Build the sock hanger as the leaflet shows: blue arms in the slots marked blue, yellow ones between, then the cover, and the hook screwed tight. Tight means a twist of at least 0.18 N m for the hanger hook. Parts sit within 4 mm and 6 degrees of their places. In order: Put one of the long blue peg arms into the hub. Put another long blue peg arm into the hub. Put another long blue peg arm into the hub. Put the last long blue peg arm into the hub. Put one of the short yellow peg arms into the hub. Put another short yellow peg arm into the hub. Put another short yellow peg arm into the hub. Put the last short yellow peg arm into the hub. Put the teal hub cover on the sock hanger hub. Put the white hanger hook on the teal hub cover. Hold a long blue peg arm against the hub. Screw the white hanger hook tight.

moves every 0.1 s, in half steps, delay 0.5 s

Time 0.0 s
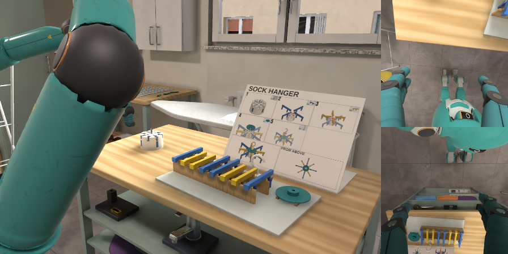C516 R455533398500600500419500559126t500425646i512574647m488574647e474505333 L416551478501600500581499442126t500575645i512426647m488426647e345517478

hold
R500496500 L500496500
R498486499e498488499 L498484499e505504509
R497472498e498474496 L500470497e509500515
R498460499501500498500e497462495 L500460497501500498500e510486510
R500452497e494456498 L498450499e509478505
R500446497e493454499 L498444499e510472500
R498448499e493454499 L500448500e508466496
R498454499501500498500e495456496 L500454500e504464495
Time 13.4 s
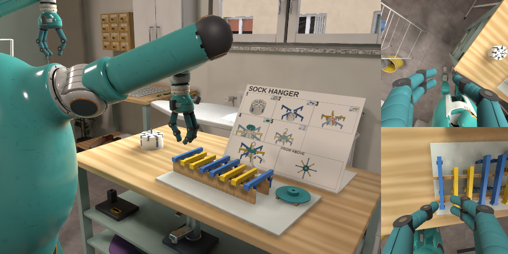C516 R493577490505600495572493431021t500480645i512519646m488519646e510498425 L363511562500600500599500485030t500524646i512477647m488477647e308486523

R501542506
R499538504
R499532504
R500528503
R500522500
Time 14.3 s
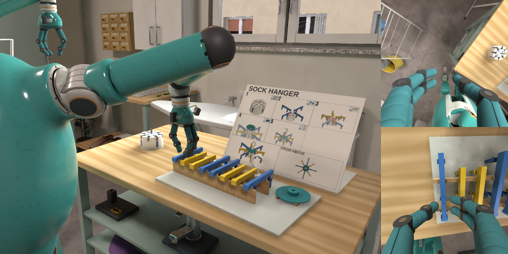C516 R493588492505600495572493431021t500480645i512519646m488519646e513504429 L363511562500600500599500485030t500524646i512477647m488477647e308486523

Rt500504500i500495500m500496500
hold
Rt500505500m500495500
Rt500505500i500495500m500495500
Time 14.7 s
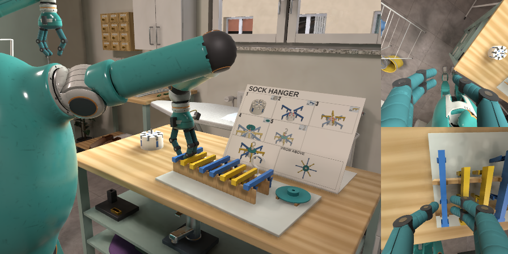C516 R493592492505600495572493431021t500480645i512519646m488519646e513506430 L363511562500600500599500485030t500524646i512477647m488477647e308486523

Rt500504500i500495500m500495500
Rt500505500i500495500m500495500
Rt500499500i500500499m500495500
Rt500506497i500495498m500496498
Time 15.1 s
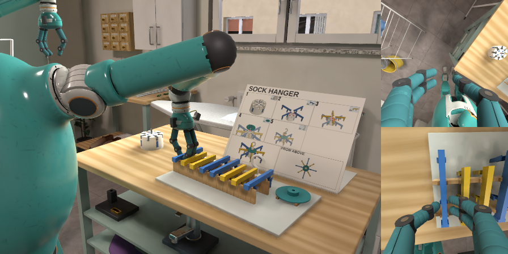C516 R493592492505600495572493431014t500484645i512515646m488515646e513506430 L363511562500600500599500485030t500524646i512477647m488477647e308486523

Rt500516493i500488495m500489495
Rt500524487i500482492m500484492
Rt500524486i500482491m500483491
Rt500524487i500481491m500482491
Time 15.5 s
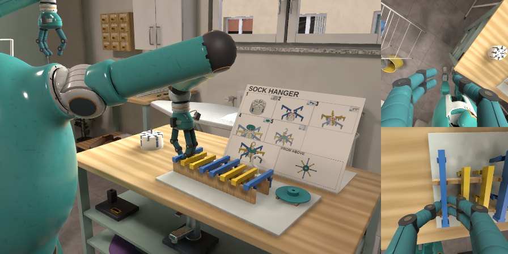C516 R493592492505600495572493431007t500487646i512511647m488511647e513506429 L363511562500600500599500485030t500524646i512477647m488477647e308486523

hold
Rt500523488
hold
R500498500
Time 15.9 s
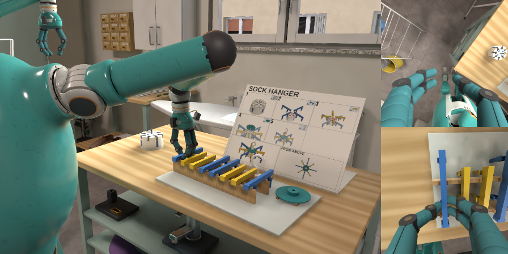C516 R493592492505600495572493431004t500489645i512510646m488510646e513506430 L363511562500600500599500485030t500524646i512477647m488477647e308486523

R500488500
R500470500
R500444500
R499424502
R500416507500502500500
R496426519
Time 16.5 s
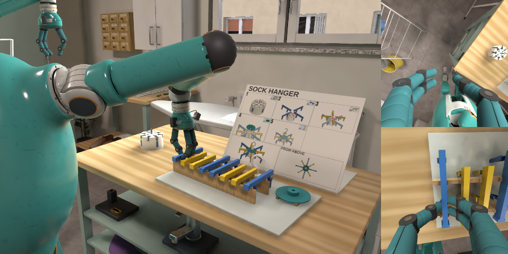C516 R493592492505600495572493431004t500489645i512510646m488510646e513506429 L363511562500600500599500485030t500524646i512477647m488477647e308486523

R486450551499504502500
R477476584499508502500e527580590
R472494613500510500500e516594626
R466500628500510500500e497588644
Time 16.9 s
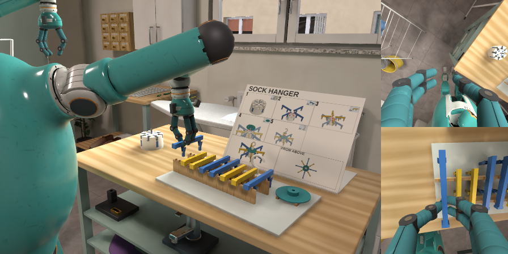C516 R493578492505600496572493431004t500489645i512510646m488510646e511500427 L363511562500600500599500485030t500524646i512477647m488477647e308486523

R464500631500510500500e476570642
R463502630501510498500e459550635
R464502628501510498500e446524626
R465504630500510500500e435506618
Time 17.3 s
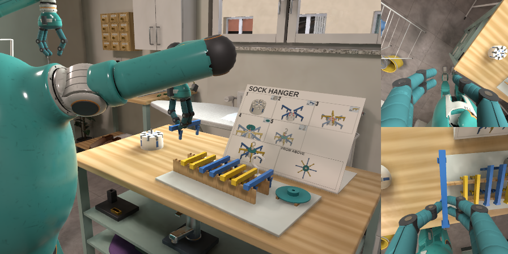C516 R489569506504600495569493428004t500489645i512510646m488510646e514508436 L363511562500600500599500485030t500524646i512477647m488477647e308486524

R468502629501510498500e426500609
R469508617504510498500
R477528589503508500500
R487544560
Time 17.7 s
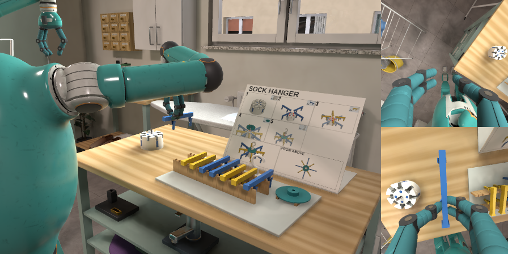C516 R481569534504600494564493423004t500489645i512510646m488510646e509523466 L363511562500600501599500485030t500524646i512477647m488477647e308486523

R498566528503502500500
R500578507
R503560500
R503534500
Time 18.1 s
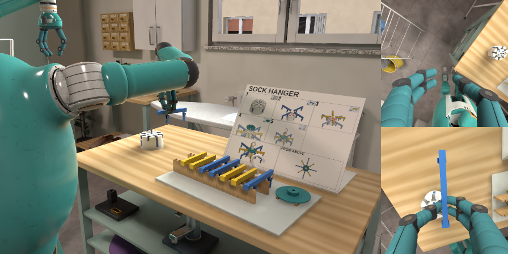C516 R474570560503600493558493419004t500489645i512510646m488510646e493525491 L363512563500600500599500485030t500524646i512477647m488477647e308486524

R500514500
hold
R500502500
hold
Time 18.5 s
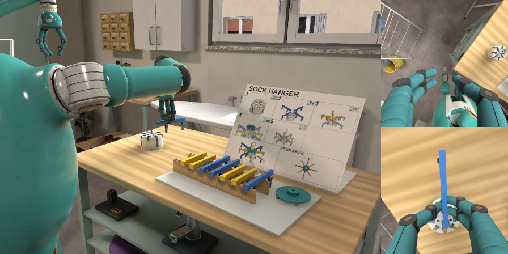C516 R472584565503600494557493418004t500489645i512510646m488510646e487530496 L363511562500600500599500485030t500524646i512477647m488477647e308486524

hold
hold
R499504502499500494500
R499510502499500492500
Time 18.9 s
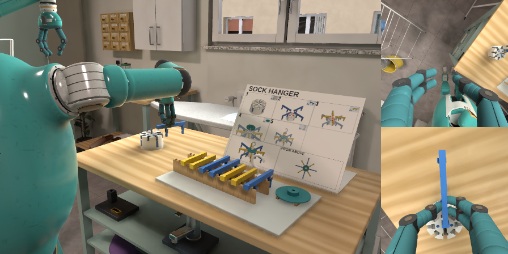C516 R473587565504600494557493418004t500489645i512510646m488510646e487532496 L363511562500600500599500485030t500524646i512477647m488477647e308486524

R499512502499500494500
R499512502500500497500
R500514500
R500518500
R500518500
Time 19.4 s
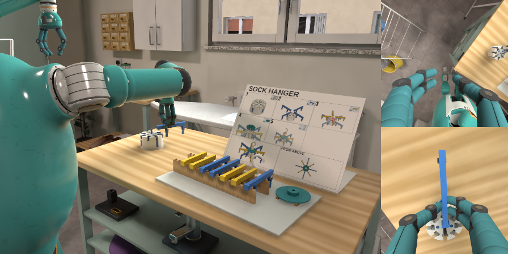C516 R473587566505600494557492418004t500489645i512510646m488510646e487533496 L363511562500600500599500485030t500524646i512477647m488477647e308486524

R500518500
R500514500
R500510500
hold
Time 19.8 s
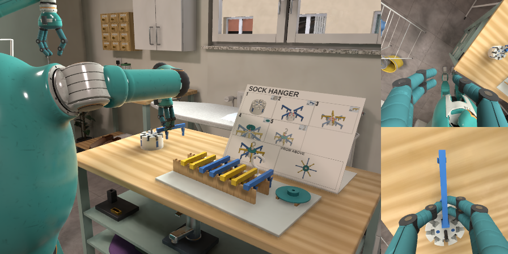C516 R473590566508599493556490418004t500489645i512510646m488510646e486534497 L363511562500600500599500485030t500524646i512477647m488477647e308486524

R500502500
hold
hold
R500500500t500512495i500490496m500490496
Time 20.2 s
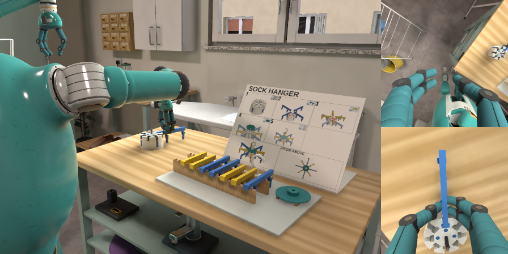C516 R473594566508599493556490418004t500489645i512510646m488510646e486535497 L363511562500600500599500485030t500524646i512477647m488477647e308486524

R500498500t500499500i500499500m500499500
Rt500499500i500501500m500501500
R500496500t500498500i500503500m500503500
R500488500t500497500i500504500m500504500
R500474500t500495500i500506500m500506500
R503448495t500495500
R509428484
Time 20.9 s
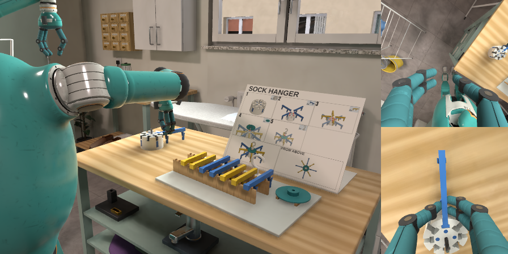C516 R473594566508599493556490418006t500487645i512511647m488511647e486536497 L363511562500600500599500485030t500524646i512477647m488477647e308486524

R521432453500498500500m500502500
R534452424499494502500
R547476398499494502500
R553490383499494502500
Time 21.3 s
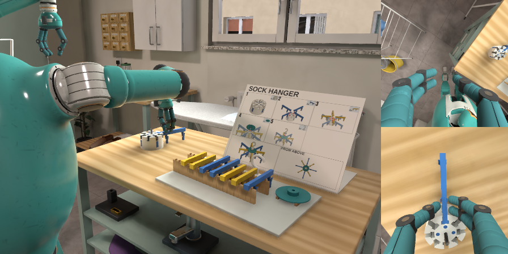C516 R472590566508599494556490418015t500483645i512516647m488516647e486534497 L363511562500600500599500485030t500524646i512477647m488477647e308486524

R554498374499492502500
R554500374499492502500
R554500374498492503500
R554500374498492503500
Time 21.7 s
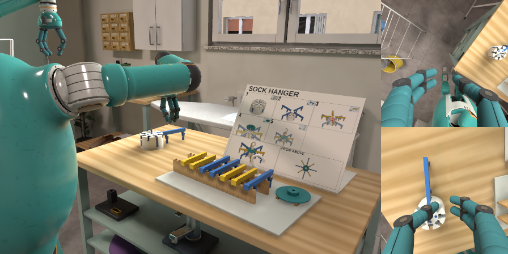C516 R478577554508600494559491420020t500481645i512518647m488518647e495528489 L363511562501600500599500485030t500524646i512477647m488477647e308486524

R556500375499492502500
R554500377499492502500
R553500379499492502500
R553500379499492502500
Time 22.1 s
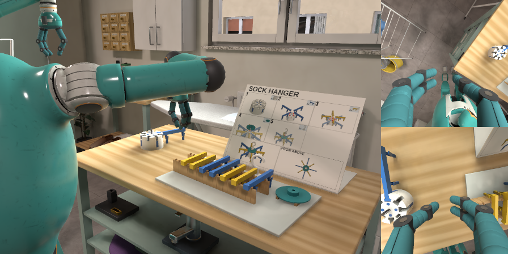C516 R490577527508600495563491423020t500481645i512518647m488518647e511523463 L363511562501600500599500485030t500524646i512477647m488477647e308486524

R553498383499492502500e445412405
R549502392499494502500
R535516422499496502500
R522532452
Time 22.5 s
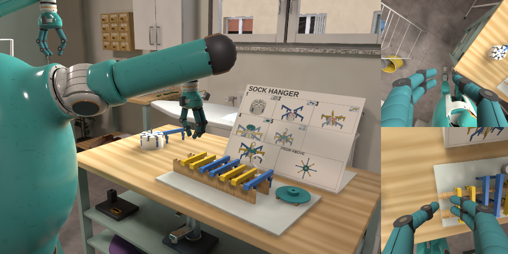C516 R502577500506600495568492427020t500481645i512518647m488518647e514507434 L363511562501600500599500485030t500524646i512477647m488477647e308486524

R511536478
R502530494
R500518500
R500506500500498500500
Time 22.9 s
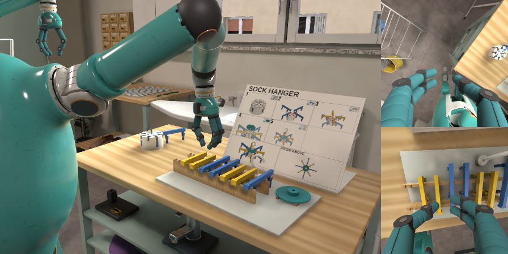C516 R513578475506600496571493430020t500481645i512518647m488518647e503488413 L363511562501600500599499485030t500524646i512477647m488477647e308486524

hold
hold
R499506502500502500500
R499512502
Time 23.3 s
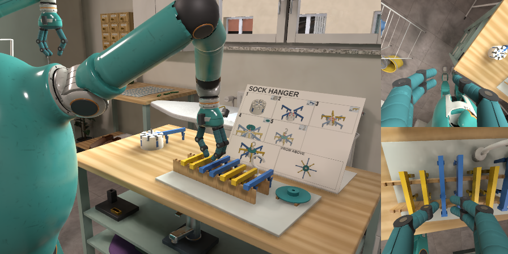C516 R514584471505600495572493431020t500481645i512518647m488518647e501486411 L363511562500600500599500485030t500524646i512477647m488477647e308486524

R500518500
R500520500
R500522500
R500522500
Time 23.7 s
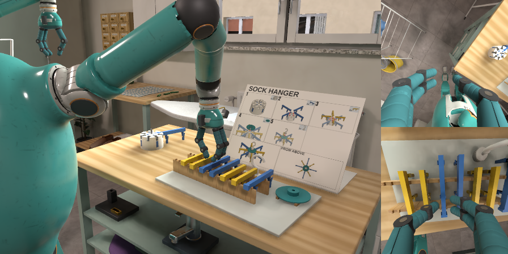C516 R514585471505600495572493431020t500481645i512518647m488518647e501487412 L363511562500600500599500485030t500524646i512477647m488477647e308486524

R500516500
R500510500
hold
hold
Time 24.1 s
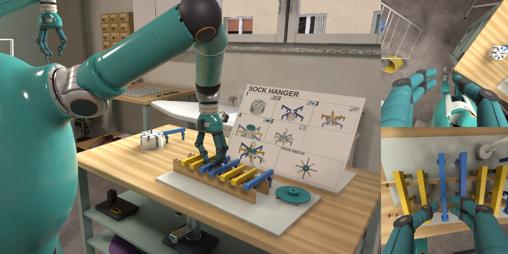C516 R514589471505600495572493431020t500481645i512518647m488518647e503488413 L363511562500600500599500485030t500524646i512477647m488477647e308486524

Rt500504500i500496500m500496500
Rt500505500i500495500m500495500
Ri500495500m500495500
Rt500505500i500495500m500495500
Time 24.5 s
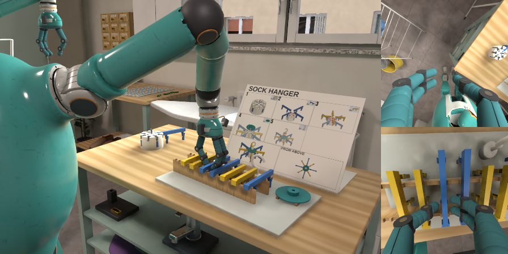C516 R514592471505600495572493431020t500481645i512518647m488518647e504489415 L363511562500600500599500485030t500524646i512477647m488477647e308486524

Rt500505500i500495500m500495500
Rt500505500i500495500m500495500
Rt500504499i500497499m500497499
Rt500513493i500490495m500490495
Rt500521488i500483492m500483492
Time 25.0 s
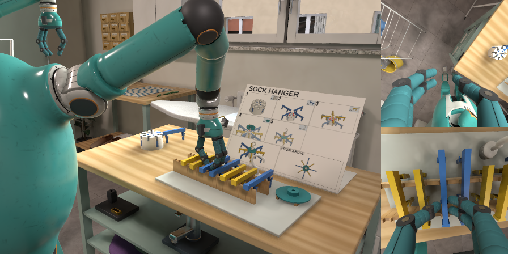C516 R514592471505600495572493431012t500485645i512514647m488514647e504489415 L363511562500600500599500485030t500524646i512477647m488477647e308486524

Rt500524486i500481490m500481490
Ri500481491m500481491
hold
hold
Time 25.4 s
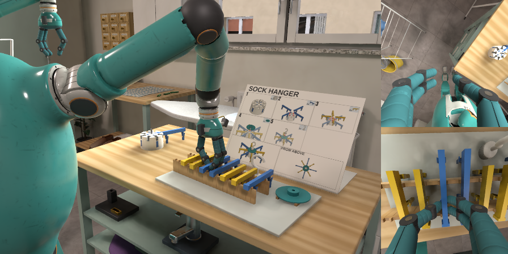C516 R514592471505600495572493431007t500488646i512512647m488512647e504489415 L363511562500600500599500485030t500524646i512477647m488477647e308486524

R502490501
R502476501
R500450500
R500428500
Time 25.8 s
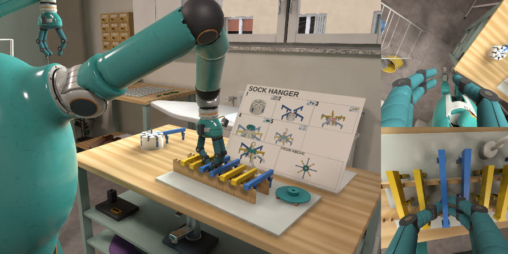C516 R514592471505600495572493431004t500490645i512511646m488511646e504489415 L363511562500600500599500485030t500524646i512477647m488477647e308486524

R498418503500502500500
R493422510500508500500
R480444532502524501500
R463468560502544501500
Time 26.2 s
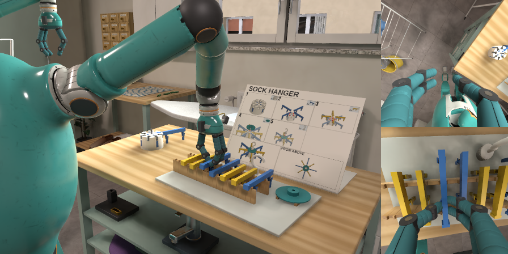C516 R515588471505600495572493431004t500490645i512511646m488511646e503488414 L363511562500600500599500485030t500524646i512477647m488477647e308486524

R446488584500562503500e549548556
R434498601502574504500e561574577
R431502605503578502500
R428502606502580501500
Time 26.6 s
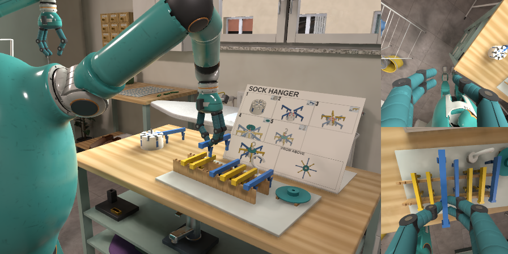C516 R513571473505600496568493427004t500490645i512511646m488511646e498483409 L363511562500600500599500485030t500524646i512477647m488477647e308486524

R428500606502580501500
R429500609500582503500
R430500607500582503500e492572626
R428502606499580502500
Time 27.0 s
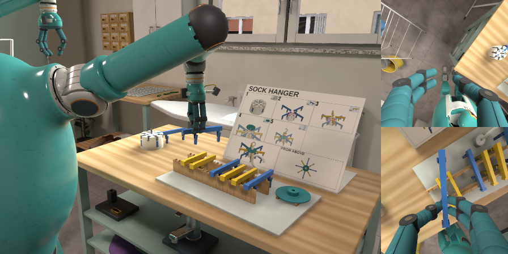C516 R501569492501600495527495404004t500490645i512511646m488511646e507493420 L363511562500600500599500485030t500524646i512477647m488477647e308486524

R430504600499576502500
R436512592498570503500
R455528568499552502500
R473548542500532500500
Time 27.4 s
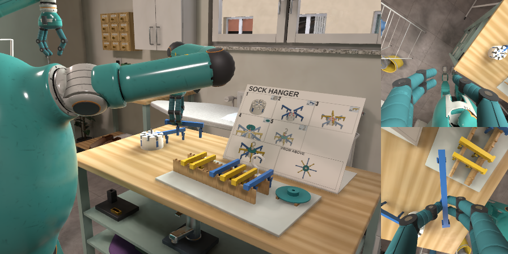C516 R485569516497600495468495405004t500490645i512511646m488511646e515516445 L363511562500600500599500485030t500524646i512477647m488477647e308486524

R487568518500516500500
R497574505
R500558500
R500534500
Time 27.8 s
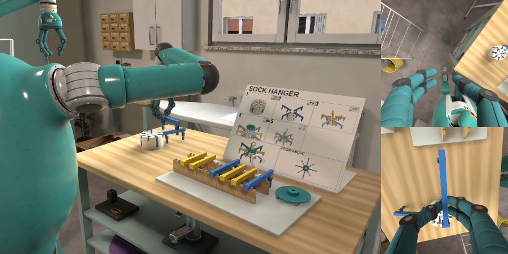C516 R471570537494600496424493436004t500490645i512511646m488511646e507526471 L363511563500600500599500485030t500524646i512477647m488477647e308486523

R498514499
hold
hold
hold
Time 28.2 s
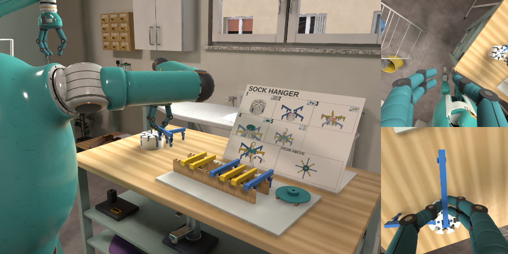C516 R468584540494600495417493444004t500490645i512511646m488511646e504532476 L363511562500600500599500485030t500524646i512477647m488477647e308486523

R502506501497502500500
R503512502494502501500
R500512503
R500510503497500500500
R502514501
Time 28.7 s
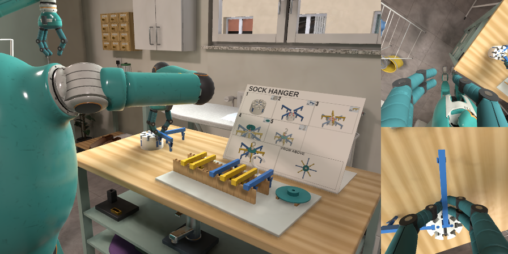C516 R468587540494600496418493444004t500490645i512511646m488511646e504534475 L363511562500600500599500485030t500524646i512477647m488477647e308486523

R500516500
R500518500
R501520498t500522488i500480490
R500514500
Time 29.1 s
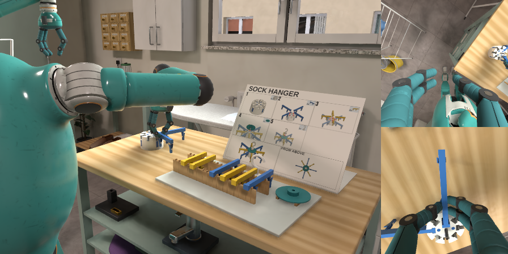C516 R468589541494600493417491445004t500490645i512511646m488511646e504535476 L363511562500600500599500485030t500524646i512477647m488477647e308486523

R500508500
hold
hold
R500502500
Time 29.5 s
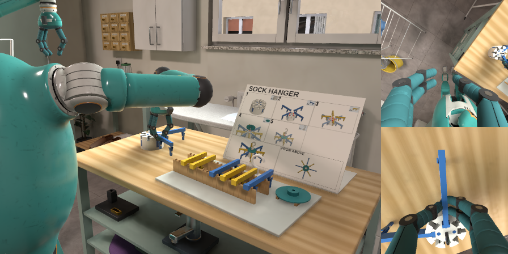C516 R468592541494600493417491445004t500490644i512511646m488511646e503537477 L363511562500600500599500485030t500524646i512477647m488477647e308486523

hold
Rt500517491i500485493m500485493
R500500500t500506498i500495498m500495498
R500498500t500499500i500501500m500501500
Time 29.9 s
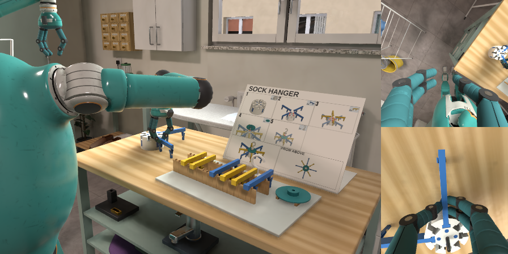C516 R468595541494600493417491445004t500490644i512511646m488511646e503538477 L363511562500600500599500485030t500524646i512477647m488477647e308486523

Rt500498500i500502500m500502500
R500498500t500497500i500503500m500503500
R500490500t500496500i500504500m500504500
R501476498t500494500i500505500m500505500
R502452497500502500500
R507434490500506500500
R522432469500516500500
R539444444501528498500i500501500
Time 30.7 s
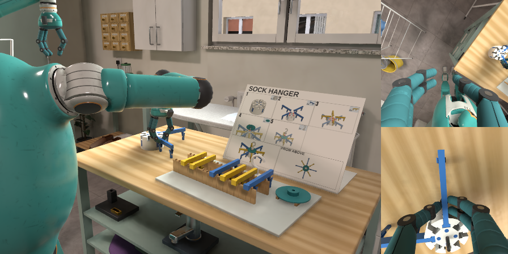C516 R468594541494600493417491445010t500486645i512514647m488514646e503538477 L363511562500600500599500485030t500524646i512477647m488477647e308486524

R556466420500540497500
R568486403500548497500
R570498397501550498500
R570500397501552498500
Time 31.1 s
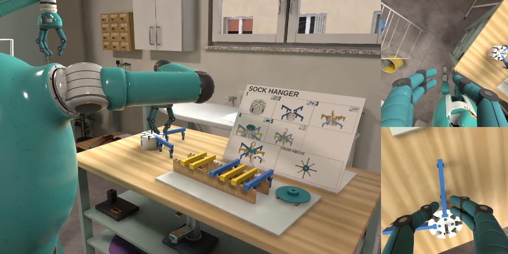C516 R470583539493600493415491448020t500481645i512518647m488518647e504533476 L363511562500600500599500485030t500524646i512477647m488477647e308486523

R571498396498552499500
R572498397500552500500
R572500397500552500500
R572500397500552500500e443394414
